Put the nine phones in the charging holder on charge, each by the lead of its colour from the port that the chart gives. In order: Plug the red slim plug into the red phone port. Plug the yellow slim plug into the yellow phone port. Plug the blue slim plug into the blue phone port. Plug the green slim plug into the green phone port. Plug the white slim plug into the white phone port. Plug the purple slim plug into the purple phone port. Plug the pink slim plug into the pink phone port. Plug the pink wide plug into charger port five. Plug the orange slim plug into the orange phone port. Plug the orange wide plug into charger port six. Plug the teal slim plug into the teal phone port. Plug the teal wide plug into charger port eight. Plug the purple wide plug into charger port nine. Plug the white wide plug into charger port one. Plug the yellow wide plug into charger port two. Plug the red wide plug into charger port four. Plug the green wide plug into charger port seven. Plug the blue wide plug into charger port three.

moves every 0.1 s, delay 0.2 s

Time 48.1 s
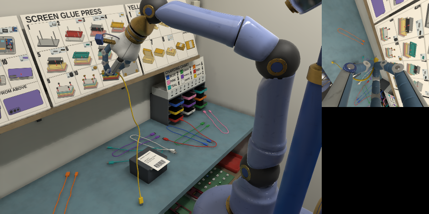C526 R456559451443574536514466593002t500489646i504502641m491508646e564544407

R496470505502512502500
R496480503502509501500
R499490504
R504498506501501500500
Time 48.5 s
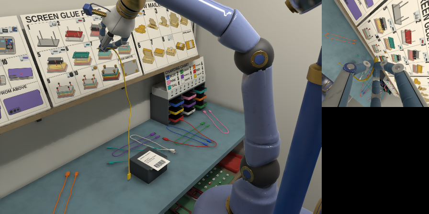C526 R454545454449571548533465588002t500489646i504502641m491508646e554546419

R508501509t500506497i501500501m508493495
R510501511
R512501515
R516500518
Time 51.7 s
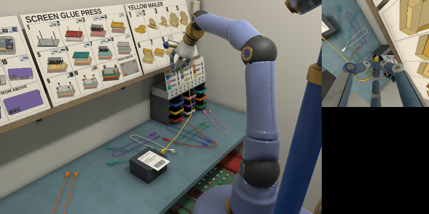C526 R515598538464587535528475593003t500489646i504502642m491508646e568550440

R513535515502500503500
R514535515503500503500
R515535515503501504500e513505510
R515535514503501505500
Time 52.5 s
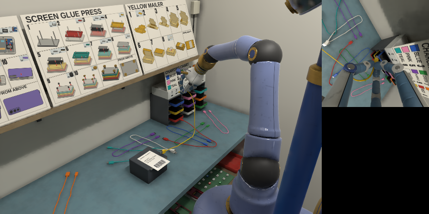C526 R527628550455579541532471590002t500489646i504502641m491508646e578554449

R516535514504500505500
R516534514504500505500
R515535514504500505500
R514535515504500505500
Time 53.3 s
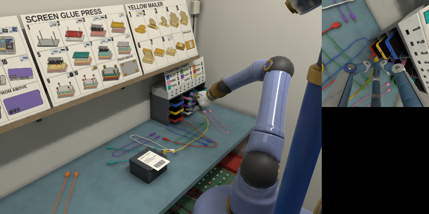C526 R539661564444567549537467587002t500489646i504502641m491508646e599574467

R490516511501500501500
R491509508
R495504504t500508496i498499499m510491493
Rt500506497i500500501m508492495
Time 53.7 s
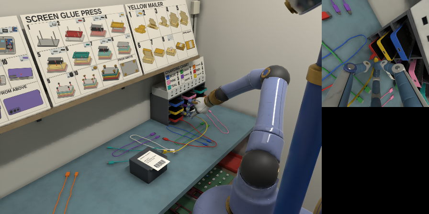C526 R536667569443566549537467587002t500489646i504502641m491508646e599582474

hold
hold
Ri499500500
hold
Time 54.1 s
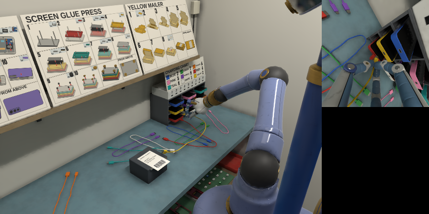C526 R535667569443566549537467587003t500489646i504503642m491508646e599583474

hold
hold
hold
hold
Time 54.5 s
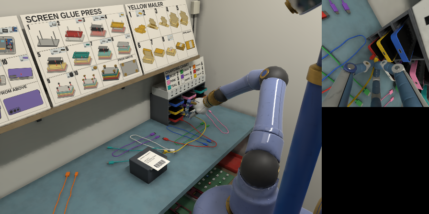C526 R535667569444566549537467587003t500489646i504503642m491508646e599583474

hold
hold
hold
hold
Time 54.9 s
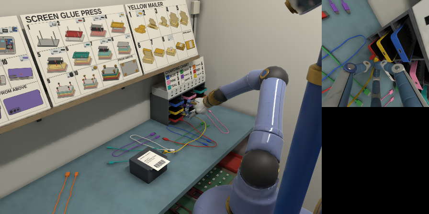C526 R535667569444566549537467587003t500489646i504503642m491508646e599583474

hold
hold
hold
hold
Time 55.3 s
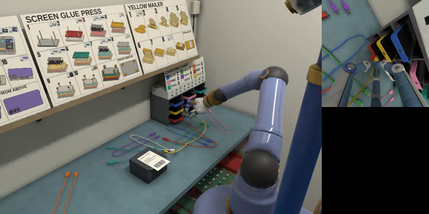C526 R535667569444566549537467587003t500489646i504503642m491508646e599583474

hold
hold
hold
hold
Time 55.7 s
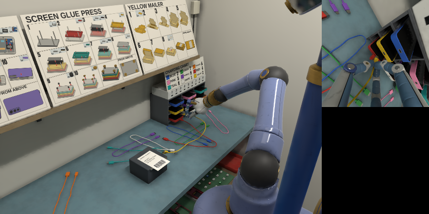C526 R535667569444566549537467587003t500489646i504503642m491508646e599583474

hold
hold
hold
hold
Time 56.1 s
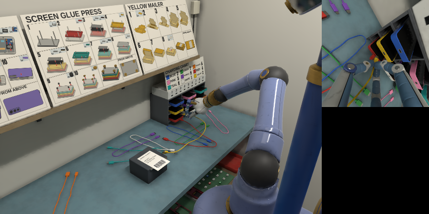C526 R535667569444566549537467587003t500489646i504503642m491508646e599583474

hold
hold
hold
hold
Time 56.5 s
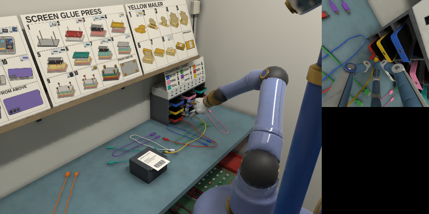C526 R535667569444566549537467587003t500489646i504503642m491508646e599583474

hold
hold
hold
hold
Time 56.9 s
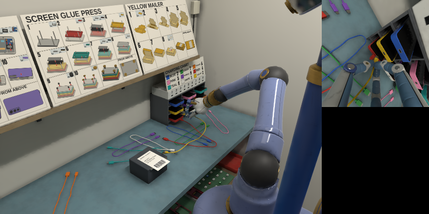C526 R535667569444566549537467587003t500489646i504503642m491508646e599583474

hold
hold
hold
hold
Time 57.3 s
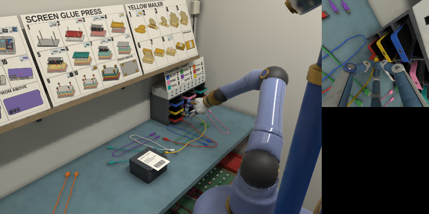C526 R535667569444566549537467587003t500489646i504503642m491508646e599583474

hold
hold
hold
hold
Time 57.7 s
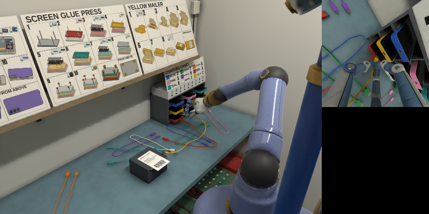C526 R535667569444566549537467587003t500489646i504503642m491508646e599583474

hold
hold
hold
hold
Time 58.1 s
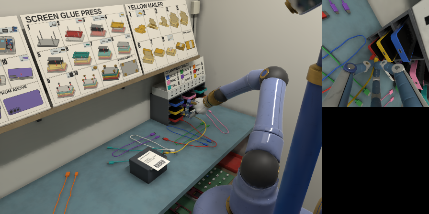C526 R535667569444566549537467587003t500489646i504503642m491508646e599583474

hold
hold
hold
hold
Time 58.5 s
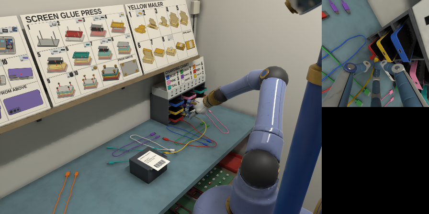C526 R535667569444566549537467587003t500489646i504503642m491508646e599583474

hold
hold
hold
hold
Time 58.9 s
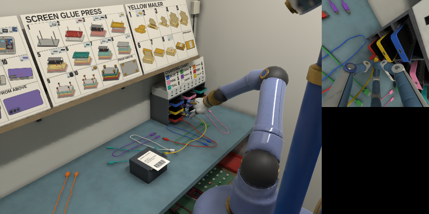C526 R535667569444566549537467587003t500489646i504503642m491508646e599583474

hold
hold
hold
hold
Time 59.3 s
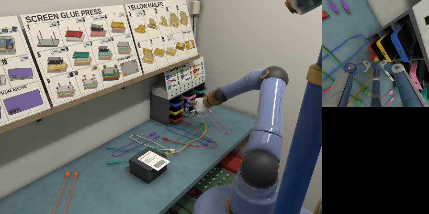C526 R535667569444566549537467587003t500489646i504503642m491508646e599583474

hold
hold
hold
hold
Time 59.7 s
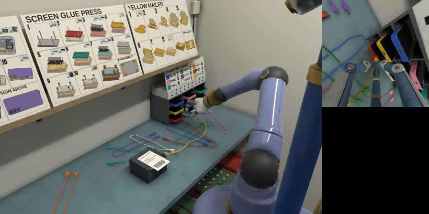C526 R535667569444566549537467587003t500489646i504503642m491508646e599583474

hold
hold
hold
hold
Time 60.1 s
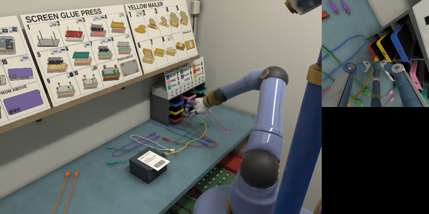C526 R535667569444566549537467587003t500489646i504503642m491508646e599583474

hold
hold
hold
hold
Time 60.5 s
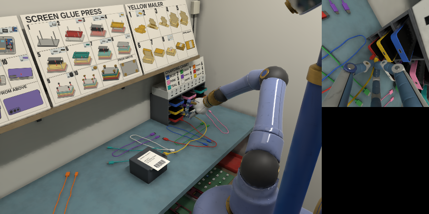C526 R535667569444566549537467587003t500489646i504503642m491508646e599583474

hold
Re496497500
Re489493500
Re483491500
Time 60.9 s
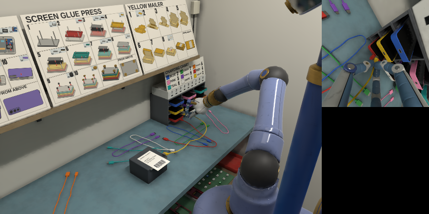C526 R535667569443566549537467587003t500489646i504503642m491508646e598582474

Re480490499
R500499501e478491499
Re476491500
Re474491499
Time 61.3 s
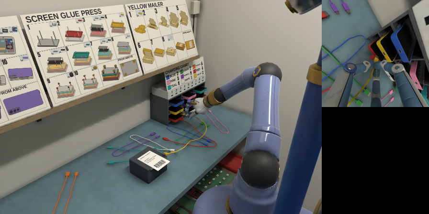C526 R535667569443566549537467587003t500489646i504503642m491508646e590578474

R500500500500501500500e472493499
Re469494499
Re468496500
R500499500e477498500
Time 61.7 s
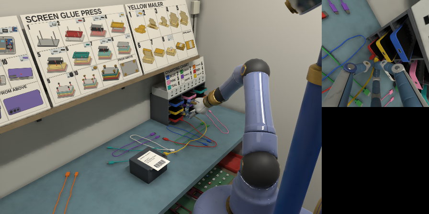C526 R535667569444566549537467587003t500489646i504503642m491508646e577575474

Re490500500
hold
R500500500
hold
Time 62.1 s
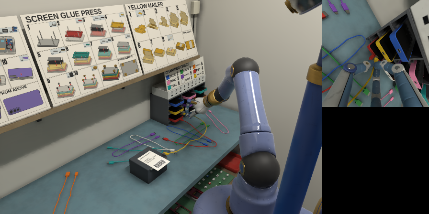C526 R535667569444567549537467587003t500489646i504503642m491508646e571575474

hold
R499500500500503501500
R499500500500505501500
R499499500500508501500
R498498500500510501500
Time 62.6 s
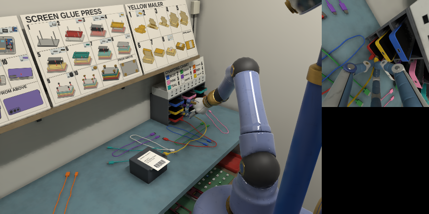C526 R535667569445566551541467585003t500489646i504503642m491508646e571574473

R498498499500511501500
R499499500500511501500
R498499500500511501500
R498498500500510501500
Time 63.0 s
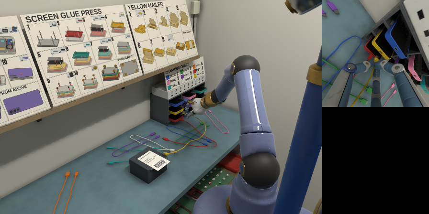C526 R535667570453565559555468578003t500489646i504503642m491508646e571571471

R498498500500509501500
R498499501500508501500
R497500502500505501500
R497500502500503500500
